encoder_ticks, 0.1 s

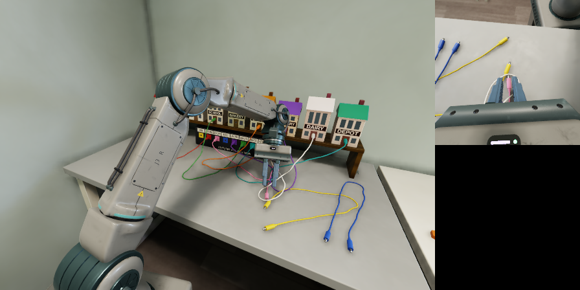R joints 17 36 -25 81 -8 93 142, 420 -308 58, -57 0 -82, 1 100 0, 18. Torso joints 309. Base. Camera -112 -253 430, 88 19 -43, 21 -98 1
2237,2456,1769,2969,1963,3109,3659,18,309,0,0,2048

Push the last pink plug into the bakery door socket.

2239,2458,1767,2970,1968,3109,3666,18,309,0,0,2048
